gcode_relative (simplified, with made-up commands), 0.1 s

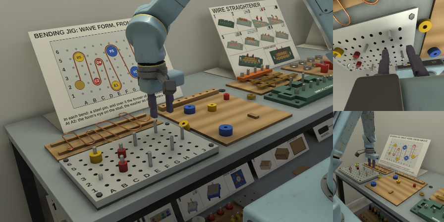R 457 213 84, 0 0 -100, 3 -100 0, 36. Camera -156 589 368, 78 -51 -37, -57 -82 -6

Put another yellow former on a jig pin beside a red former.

G91 G1 X6.3 Y-22.5 Z-0.2
